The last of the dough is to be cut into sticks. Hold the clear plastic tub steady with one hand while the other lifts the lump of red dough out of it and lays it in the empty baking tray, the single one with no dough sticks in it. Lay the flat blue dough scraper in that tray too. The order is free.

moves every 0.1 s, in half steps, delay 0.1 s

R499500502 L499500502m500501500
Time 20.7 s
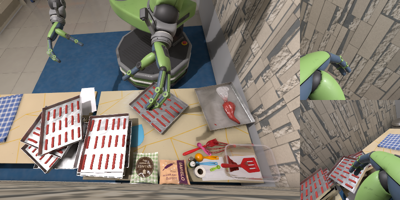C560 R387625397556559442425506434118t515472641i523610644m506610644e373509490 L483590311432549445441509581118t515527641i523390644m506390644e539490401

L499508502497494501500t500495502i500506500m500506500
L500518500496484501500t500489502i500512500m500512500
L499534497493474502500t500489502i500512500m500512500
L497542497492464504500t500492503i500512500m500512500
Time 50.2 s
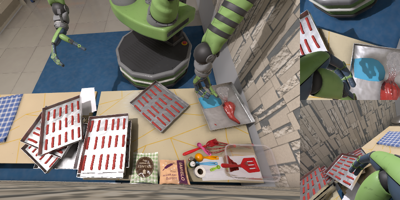C560 R387632397556559442425506434118t515472641i523610644m506610644e373517490 L564661342554567448546425451034t515484647i523434644m506434644e580527393

L552496433491558470500
L552494429492564468500
L552492427493568464500
L550490426495570458500
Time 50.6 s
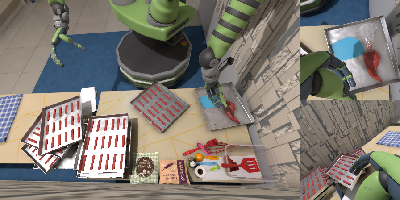C560 R387632397556559442425506434118t515472641i523610644m506610644e373517490 L573659327540554426508417444034t515484647i523434644m506434644e579528391

L545486424496572454500
L540484425498576451500
L537484428501578448500
L532484431502578444500
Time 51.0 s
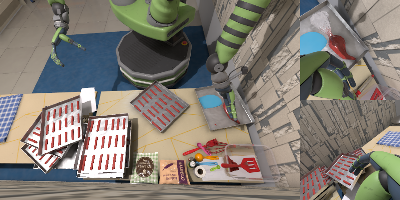C560 R387632397556559442425506434118t515472641i523610644m506610644e373517490 L579656312514544412457423454034t515484647i523434644m506434644e579531388

L526484435504578440500e489506483
L521486439504578438500e487506483
L514488446505578434500e489506483
L510490453508576433500e491508484
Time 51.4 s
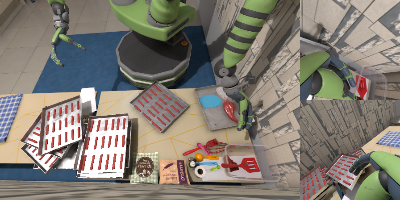C560 R387632397556559442425506434118t515472641i523610644m506610644e373517490 L582653300487547413414450486034t515484647i523434644m506434644e577532385

L507492460509576431500e492506487
L505496466507574430500e492506487
L503500473507572430500
L501502477506568432500
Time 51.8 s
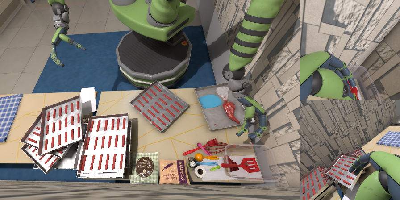C560 R387632397556559442425506434118t515472641i523610644m506610644e373517490 L582653293471562427405492531034t515484647i523434644m506434644e576534382

L501504484508564433500
L502508488507562435500
L503510492507560437500e491504489
L503510497505556441500e489504488
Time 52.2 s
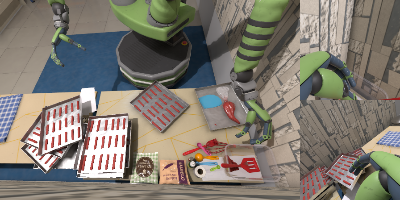C560 R387632397556559442425506434118t515472641i523610644m506610644e373517490 L583655291474577442430527566034t515484647i523434644m506434644e575536380

L503510499504552444500e489502488
L504510501502548450500e492502491
L506510502503544454500e494502494
L505508504503540459500e494502494
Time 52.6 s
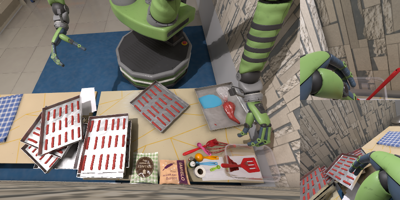C560 R387632397556559442425506434118t515472641i523610644m506610644e373517490 L584658292485586451467543584034t515484647i523434644m506434644e573537378

L505506504502536463500
L504506506502530469500
L504508506500524475500
L501504503501520479500
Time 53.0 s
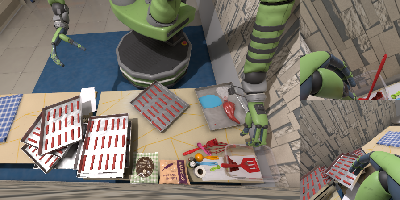C560 R387632397556559442425506434118t515472641i523610644m506610644e373517490 L585659292495589454495546589034t515484647i523434644m506434644e573538377

L501504503501514485500
L501502503501508492500
hold
hold
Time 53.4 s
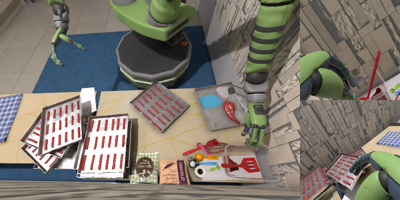C560 R387632397556559442425506434118t515472641i523610644m506610644e373517490 L586660293498589455504545589034t515484647i523434644m506434644e572538376

hold
hold
L500516494496500501500
L500532487491502501500
L499548483489502501500
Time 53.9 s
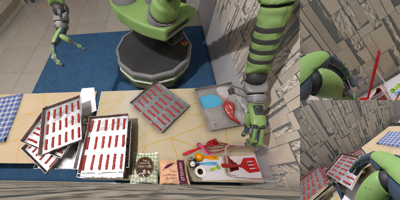C560 R387632397556559442425506434118t515472641i523610644m506610644e373517490 L586662291497588453505547588034t515484647i523434644m506434644e573541375

L499548483489500501500
L499546485
L499544489
L499540491
